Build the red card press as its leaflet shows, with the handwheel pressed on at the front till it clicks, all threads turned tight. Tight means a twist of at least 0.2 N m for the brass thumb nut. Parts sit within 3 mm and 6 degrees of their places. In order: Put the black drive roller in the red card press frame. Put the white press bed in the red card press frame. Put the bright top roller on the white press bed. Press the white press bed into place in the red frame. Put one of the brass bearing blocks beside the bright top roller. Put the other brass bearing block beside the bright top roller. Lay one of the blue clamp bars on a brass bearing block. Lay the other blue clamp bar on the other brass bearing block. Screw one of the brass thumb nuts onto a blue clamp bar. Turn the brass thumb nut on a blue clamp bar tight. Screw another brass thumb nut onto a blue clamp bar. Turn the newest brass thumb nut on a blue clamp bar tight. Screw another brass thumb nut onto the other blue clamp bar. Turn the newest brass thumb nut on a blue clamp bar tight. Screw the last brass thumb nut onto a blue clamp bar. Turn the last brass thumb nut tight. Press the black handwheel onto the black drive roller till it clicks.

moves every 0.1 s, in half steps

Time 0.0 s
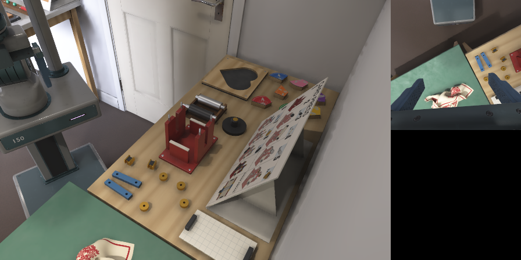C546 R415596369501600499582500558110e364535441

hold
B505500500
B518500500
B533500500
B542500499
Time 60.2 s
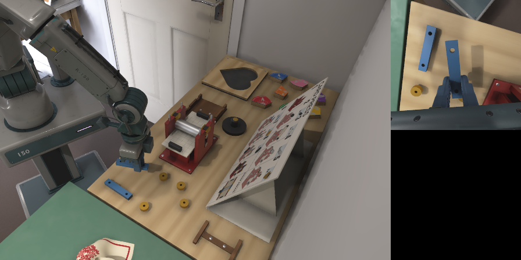C546 R469669380500600500516500599017e406551391

R548444528501460499500
R550446528500462500500
R553448528500462500500
R553450528501460501500
R553452528501460501500
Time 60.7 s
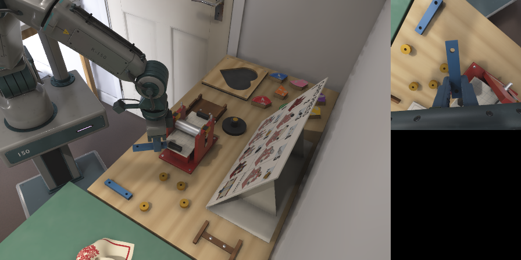C546 R483655388500600500481500598017e407551393

R558454529500460500500
R560458529500462500500
R560460529500462500500
R563464529501460499500
R565468530501460499500
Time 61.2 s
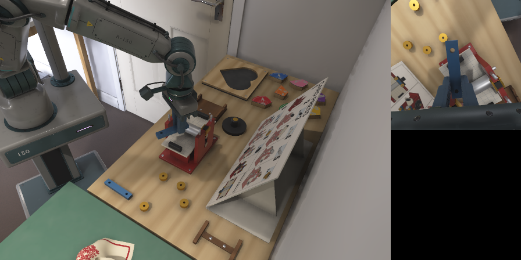C546 R498644396500600501448499585017e415555392

R566474532500462500500
R569478532499462499500
R570488533499460499500
R570498530500460500500
R565512528500464500500
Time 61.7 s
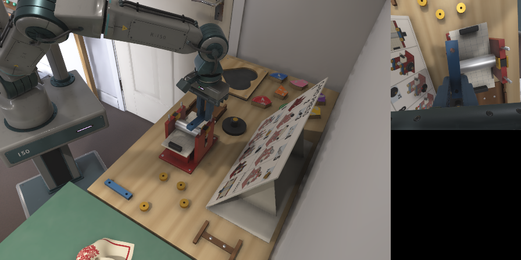C546 R516641404500600500421499562017e429565393

R553520522500470500500
R530514515500482500500
hold
R500500500
R499500499500500497500
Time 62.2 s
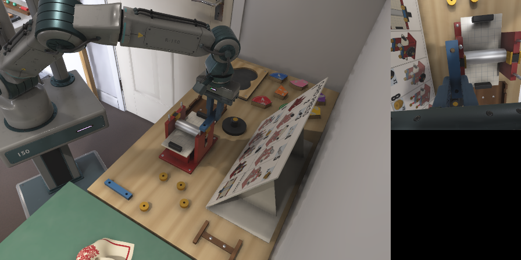C546 R521643407500600500415500553017e436571395

hold
R499498499500500500500
hold
R500500500
R499500501
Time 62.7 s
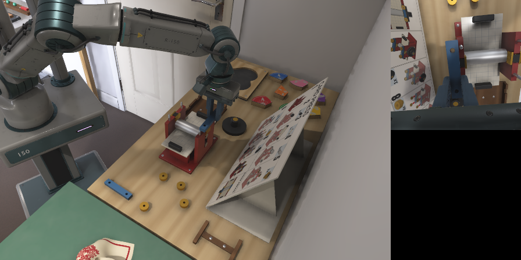C546 R521643407500600500415500553017e436570394

R489502506
R479506511
R480506509
R493506504
R500510500
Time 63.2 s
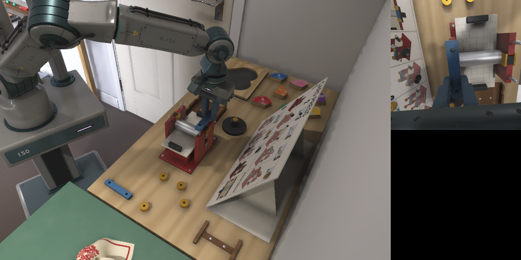C546 R518645408500600500415500553017e433568394

R500512500
R500514500
R500516500
R500514500
R500508500
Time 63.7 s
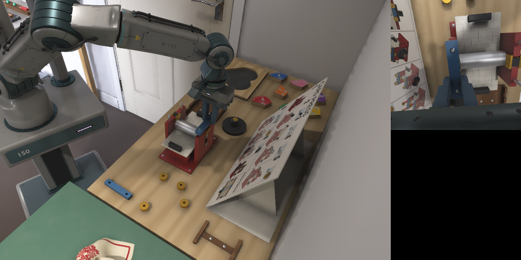C546 R519649408500600500415500553017e434570394

R500504500e501506493
R499502501
R497500500
R497500500
R499506499
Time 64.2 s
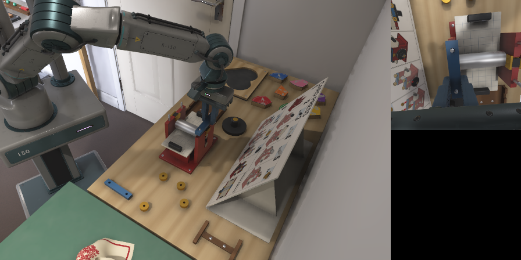C546 R518649408500600500415500553017e434570393

R500510500
R500512500
R500512500
hold
hold
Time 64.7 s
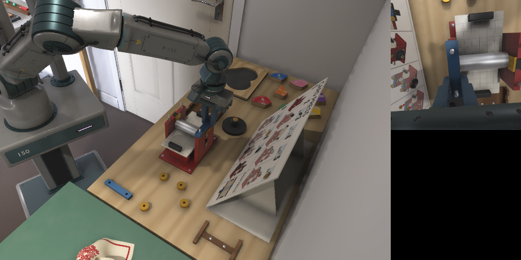C546 R518652408500600500415500553017e435571393

R500502500500500500511
hold
R500502500
hold
R500496500
R499474499500502500500
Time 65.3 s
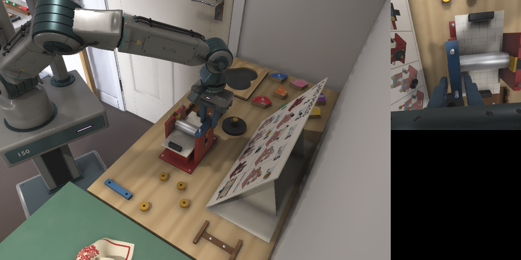C546 R518652408500600500415500553028e435571393

R494452495500508500500
R478446482500522500500
R461454469500534500508
R446472458500538500500
R438490458500540500500
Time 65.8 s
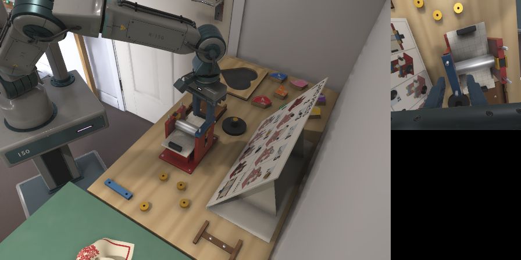C546 R512641403500600500428500569036e426563393

R435506458500540500500
R435514458500540500500
R436518460500540500500
R436522460501542501500
R438526461501540501500
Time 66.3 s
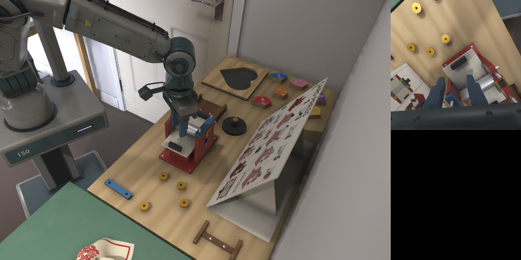C546 R495645392500600500457500591036e413554392

R438528461500540500500
R438530464500540500500e463482498
R438532467500540500500e467486497
R439534465500540500500
R439534465499540501500
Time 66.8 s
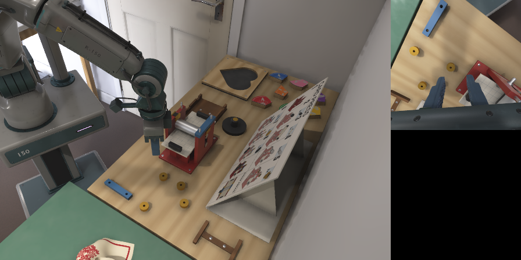C546 R480653382501600500492500600036e404550392

R441536467499540501500
R442538468500540500500
R442540468500540500500
R441542469500540500500
R441544472500540500500
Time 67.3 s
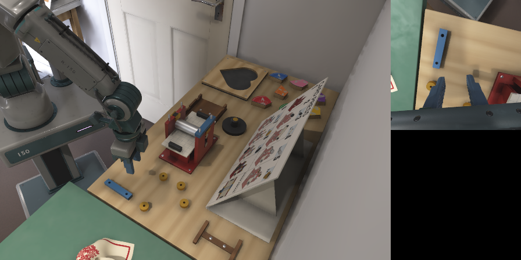C546 R465663374500600500529500596036e400548392

R443544474500540500500
R448544476500536500500
R458540483500532500500
R476526491499520501500
hold
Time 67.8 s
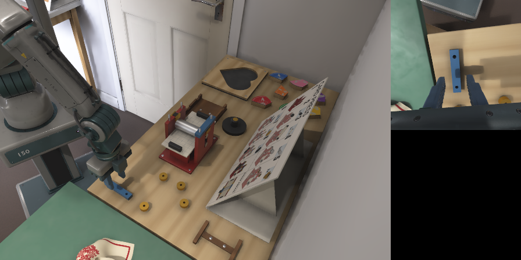C546 R453674368500600500555500583036e400549390

hold
hold
hold
hold
R500520500
R501538501500502500500
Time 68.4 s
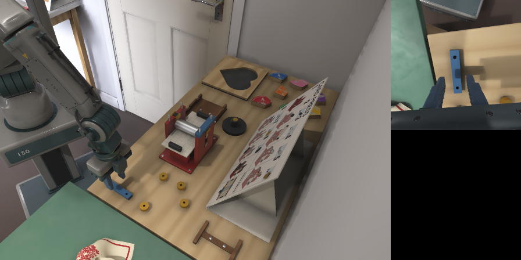C546 R453675368500600500556500583036e401549389

R501548501
R501542501
R499530501
R500518500
hold
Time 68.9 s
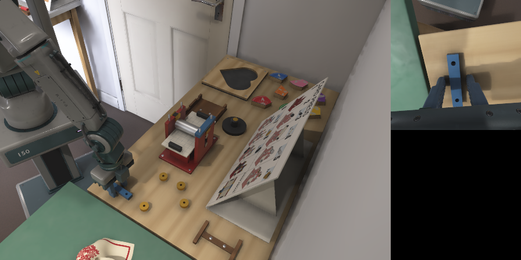C546 R453684368500600500556500583036e406554386

hold
hold
R500500500500500500464
hold
hold
